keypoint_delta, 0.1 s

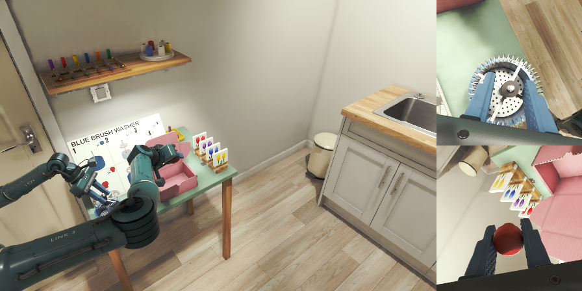R -163 622 790, 38 59 71, -82 57 -3, 28. L -457 771 741, 58 82 0, 1 -1 -100, 34. Base. Camera 900, -1 58 81, 100 1 0

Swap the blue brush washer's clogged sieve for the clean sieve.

R500500500492506499508495500 L498499500 B500500500
